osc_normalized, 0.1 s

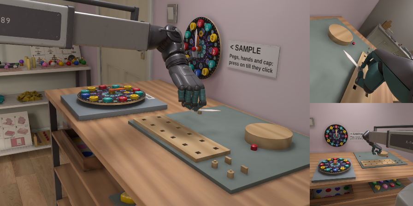R 729 -79 75, -1 -4 -100, -10 -99 4, 0, tips 18 36 104, 19 61 105, 7 32 70, -8 29 65, -17 31 57. Base. Camera 137 -738 350, 55 79 -27, 82 -57 2

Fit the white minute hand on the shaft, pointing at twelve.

[-0.021, 0.163, 0.017, -0.011, 0.010, 0.040, 0.99, 0.000, 0.000, 0.000, 0.000, 0.000, 0.000, 0.000, 0.000, 0.000, 0.000, 0.000, 0.000, 0.000, 0.000, 0.000, 0.000, 0.000, 0.000]
